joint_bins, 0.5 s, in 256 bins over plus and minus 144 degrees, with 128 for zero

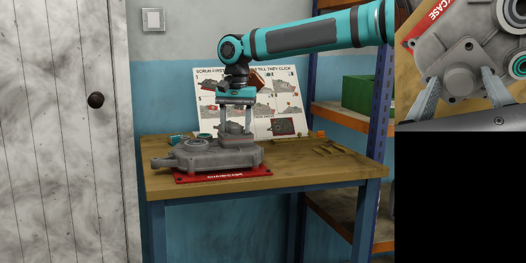R joints -15 5 93 0 81 67, 691 168 114, 0 0 -100, 80 61 0, 59. Camera -39 819 360, 79 -56 -25, -58 -81 -2

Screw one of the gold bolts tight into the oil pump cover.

128 128 127 128 129 128 142
